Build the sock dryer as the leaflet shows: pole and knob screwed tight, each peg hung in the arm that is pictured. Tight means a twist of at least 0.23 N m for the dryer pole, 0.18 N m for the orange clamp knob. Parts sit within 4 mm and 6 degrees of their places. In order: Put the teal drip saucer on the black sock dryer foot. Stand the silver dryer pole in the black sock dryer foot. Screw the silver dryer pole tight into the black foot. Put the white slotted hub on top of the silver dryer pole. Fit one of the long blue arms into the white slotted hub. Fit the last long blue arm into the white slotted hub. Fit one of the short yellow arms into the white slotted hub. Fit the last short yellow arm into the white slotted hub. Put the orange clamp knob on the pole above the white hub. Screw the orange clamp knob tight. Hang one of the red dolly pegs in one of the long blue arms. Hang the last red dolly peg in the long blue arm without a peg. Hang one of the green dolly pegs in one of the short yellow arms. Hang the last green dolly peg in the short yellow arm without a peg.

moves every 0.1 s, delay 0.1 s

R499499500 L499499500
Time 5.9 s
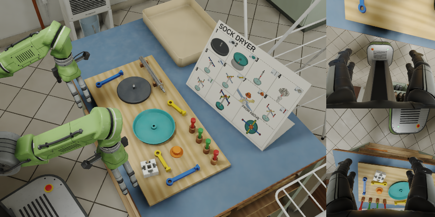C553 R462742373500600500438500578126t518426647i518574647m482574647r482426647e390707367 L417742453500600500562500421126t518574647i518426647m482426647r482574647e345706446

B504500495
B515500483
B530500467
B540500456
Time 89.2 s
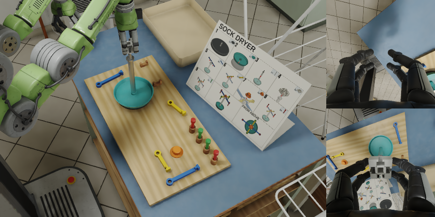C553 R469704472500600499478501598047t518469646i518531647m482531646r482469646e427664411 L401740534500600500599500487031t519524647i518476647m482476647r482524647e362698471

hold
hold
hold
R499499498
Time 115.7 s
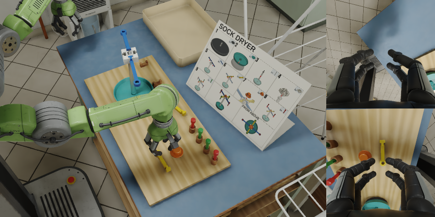C553 R498758398499600500412499452023t518481646i518519647m482519647r482481647e423691378 L401740534500600500599500487031t519524647i518476647m482476647r482524647e362698471

R500514496
hold
hold
hold
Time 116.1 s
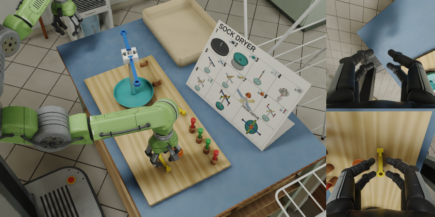C553 R498763396500600500412500452023t518481646i518519647m482519647r482481647e423693378 L401740534500600500599500487031t519524647i518476647m482476647r482524647e362698471

hold
R499499499
R499503500
R499510500
R499515500
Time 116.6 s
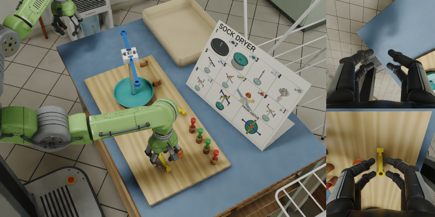C553 R498764396500600500412500452023t518481646i518519647m482519647r482481647e423693378 L401740534500600500599500487031t519524647i518476647m482476647r482524647e362698471

R499515500
R499511500
hold
hold
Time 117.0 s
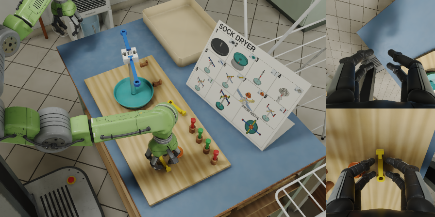C553 R498770396500600500412500452023t518481646i518519647m482519647r482481647e424695378 L401740534500600500599500487031t519524647i518476647m482476647r482524647e362698471

hold
hold
Rt500502501i500497500m500497500r500503500
Rt500504501i500495500m500495500r500505500
Rt500504500i500495500m500495500
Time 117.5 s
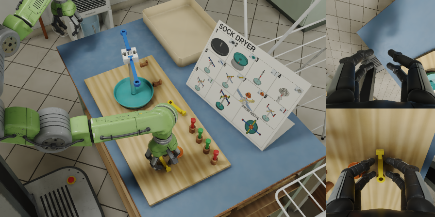C553 R498770396500600500412500452022t518481646i518519647m482519647r482481647e424695378 L401740534500600500599500487031t519524647i518476647m482476647r482524647e362698471

Rt500506500i500495500m500495500r500505500
Rt500506500i500495500m500495500r500505500
Rt500505500i500495500m500495500r500505500
Rt500501500i500499500m500499500r500501500
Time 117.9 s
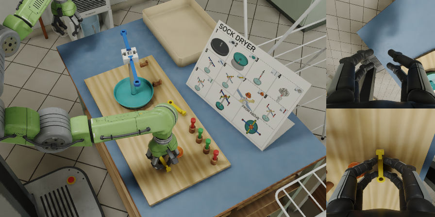C553 R498770396500600500412500452010t518488647i518513647m482513647r482487647e424695378 L401740534500600500599500487031t519524647i518476647m482476647r482524647e362698471

Rt500504498i500493497m500494497r500506497
Rt500508496i500488495m500489495r500511495
Rt500510495i500485493m500486494r500514494
Ri500486494
Rr500512495
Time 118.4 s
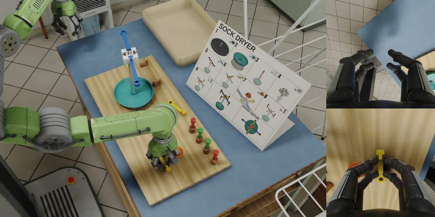C553 R498770396500600500412500452007t518489646i518512647m482512646r482488646e424695378 L401740534500600500599500487031t519524647i518476647m482476647r482524647e362698471

hold
hold
R499487499
R500474501499501500500
R501464510499505500500e503485503
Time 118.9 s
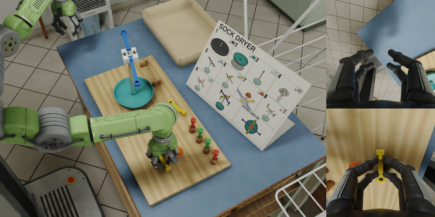C553 R498766396500600500412500452007t518489646i518512647m482512646r482489646e423694378 L401740534500600500599500487031t519524647i518476647m482476647r482524647e362698471

R501461521500510501500
R503457533500517500500
R504457543500523500500
R504457548500526500500
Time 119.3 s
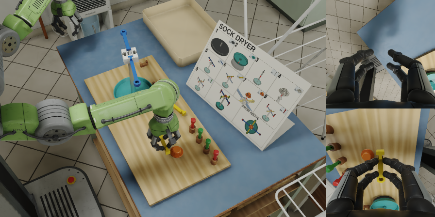C553 R499750407501600499405500468007t518489646i518512647m482512646r482489646e425689380 L401740534500600500599500487031t519524647i518476647m482476647r482524647e362698471

R503457550501527501500
R500458550501529501500
R497458549500530500500
R493458548500533500500
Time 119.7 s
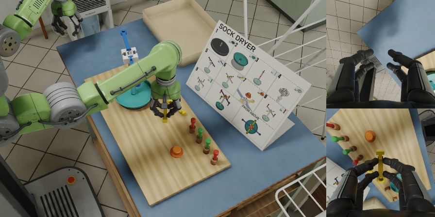C553 R500733428500600499400500509007t518489646i518512647m482512646r482489646e432682389 L401740534500600500599500487031t519524647i518476647m482476647r482524647e362698471

R489459548501535500500
R484462548501537500500
R480464550501538500500
R477467551501540500500e503479529
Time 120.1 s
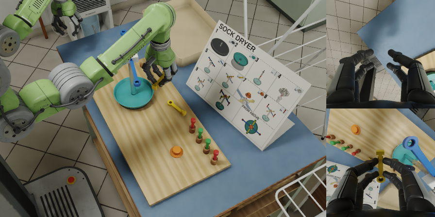C553 R494715451501600500422501562007t518489646i518512647m482512646r482489646e437674403 L401740534500600500599500487031t519524647i518476647m482476647r482524647e362698471

R476471551501541500500e500475529
R477479546501537500500e499478527
R479488539501532500500e499488524
R485498526501523500500e499498516
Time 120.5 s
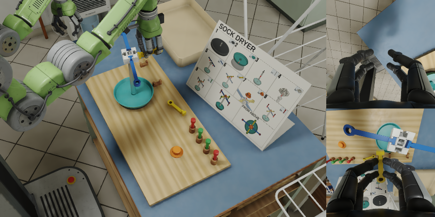C553 R485706471501600499464501593007t518489646i518512647m482512646r482489646e436665414 L401740534500600500599500487031t519524647i518476647m482476647r482524647e362698471

R492505513501513500500
R497507504501506500500
hold
R499501498
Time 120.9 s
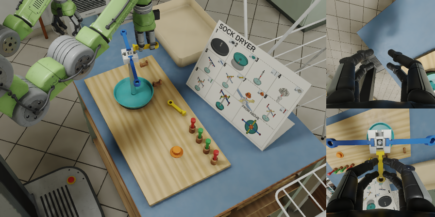C553 R483708475501600500477500597007t518489646i518512647m482512646r482489646e436667417 L401740534500600500599500487031t519524647i518476647m482476647r482524647e362698471

hold
hold
hold
R500501499
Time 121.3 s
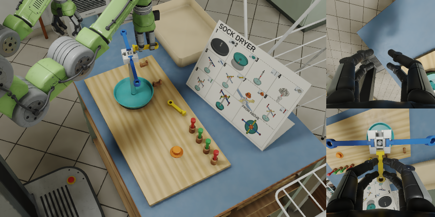C553 R482708475501600500476500597007t518489646i518512647m482512646r482489646e436667417 L401740534500600500599500487031t519524647i518476647m482476647r482524647e362698471

R500503498501499500500
R500504498
R499505498
R499505498
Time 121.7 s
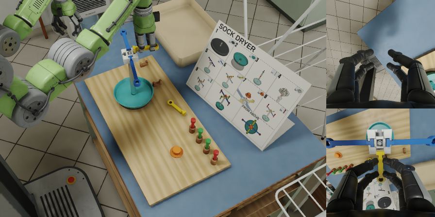C553 R483710475501600501476499597007t518489646i518512647m482512646r482489646e436668416 L401740534500600500599500487031t519524647i518476647m482476647r482524647e362698471

R499505498
R500505499
R500505499
R499505498
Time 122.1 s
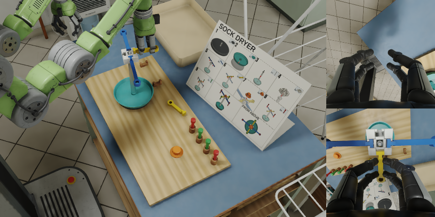C553 R483712475500600501476499597007t518489646i518512647m482512646r482489646e436670416 L401740534500600500599500487031t519524647i518476647m482476647r482524647e362698471

R499505498
R499505498
R499505499
R499504499
